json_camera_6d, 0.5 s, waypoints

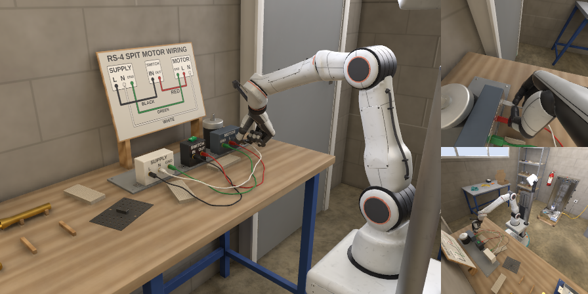R 86 -8 1484, -49 77 42, 70 6 71, 0, tips 23 56 154, 26 76 156, 9 61 97, -14 57 86, -30 57 78. Base. Camera 1407, -1 -93 -36
{"arm": {"position": [0.086, -0.008, 1.484], "rotation": [-0.517, -0.640, 0.569, 0.704, 0.061, 0.707], "gripper": 0.000, "thumb": [0.023, 0.056, 0.154], "index": [0.026, 0.076, 0.156], "middle": [0.009, 0.061, 0.097], "ring": [-0.014, 0.057, 0.086], "little": [-0.030, 0.057, 0.078]}, "base": [0.000, 0.000, 0.000]}

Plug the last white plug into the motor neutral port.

{"arm": {"position": [0.081, -0.010, 1.488], "rotation": [-0.522, -0.640, 0.564, 0.700, 0.056, 0.712], "gripper": 0.000, "thumb": [0.026, 0.068, 0.148], "index": [0.029, 0.063, 0.149], "middle": [0.009, 0.062, 0.090], "ring": [-0.015, 0.058, 0.081], "little": [-0.030, 0.059, 0.073]}, "base": [0.000, 0.000, 0.000]}
